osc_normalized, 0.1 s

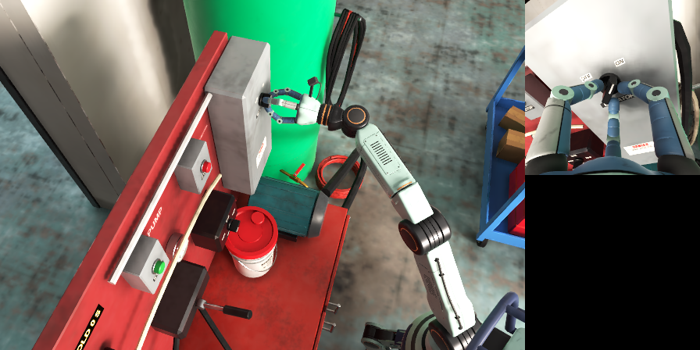R 652 -363 644, 100 0 1, 1 -58 -82, 23, tips 0 -23 147, 15 8 145, -14 11 145. Camera 379 453 1604, 19 -50 -84, -95 -31 -3

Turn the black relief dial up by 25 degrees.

[0.000, 0.000, 0.000, 0.000, 0.000, 0.000, 0.39, 0.000, 0.006, 0.005, 0.000, 0.000, 0.000, 0.000, 0.000, 0.000]
